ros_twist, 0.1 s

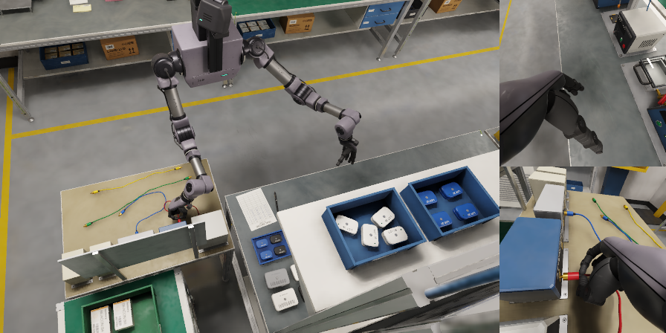R 570 -354 41, 42 -5 -90, -46 -87 -16, 0, tips 15 38 108, 21 52 109, 5 45 63, -12 43 56, -28 40 51. L 642 511 224, 43 -35 -83, 9 -90 42, 96, tips 15 12 123, 26 -106 124, 5 -106 125, -16 -106 122, -40 -102 103. Base. Camera 1203 -380 1561, -45 27 -85, 38 92 9

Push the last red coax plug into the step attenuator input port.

right_twist: {linear: {x: 0.016, y: -0.004, z: -0.002}, angular: {x: 0.00, y: 0.00, z: 0.00}}
right_gripper: {position: 0.000}
right_thumb: {thumb_x: 0.000, thumb_y: 0.000, thumb_z: 0.000}
right_index: {index_x: 0.000, index_y: 0.000, index_z: 0.000}
right_middle: {middle_x: 0.000, middle_y: 0.000, middle_z: 0.000}
right_ring: {ring_x: 0.000, ring_y: 0.000, ring_z: 0.000}
right_little: {little_x: 0.000, little_y: 0.000, little_z: 0.000}
left_twist: {linear: {x: 0.000, y: 0.000, z: 0.000}, angular: {x: 0.00, y: 0.00, z: 0.00}}
left_gripper: {position: 0.096}
left_thumb: {thumb_x: 0.000, thumb_y: 0.000, thumb_z: 0.000}
left_index: {index_x: 0.000, index_y: 0.000, index_z: 0.000}
left_middle: {middle_x: 0.000, middle_y: 0.000, middle_z: 0.000}
left_ring: {ring_x: 0.000, ring_y: 0.000, ring_z: 0.000}
left_little: {little_x: 0.000, little_y: 0.000, little_z: 0.000}
cmd_vel: {linear: {x: 0.000, y: 0.000}, angular: {z: 0.00}}
